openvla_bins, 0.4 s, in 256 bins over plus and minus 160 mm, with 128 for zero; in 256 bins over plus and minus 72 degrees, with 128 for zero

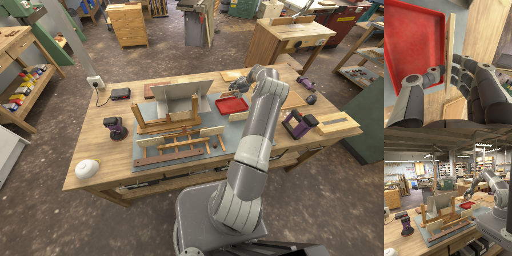R 324 -279 1111, -22 15 96, -22 -97 10, 8, tips 0 -18 175, 30 14 177, 0 14 178, -30 14 177. Base. Head -11 53. Camera 847, 0 -60 -80

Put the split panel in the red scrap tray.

128 134 133 128 129 129 0 128 128 128 128 128 128 128 128 128 128 128 128 128 128 128 128 128
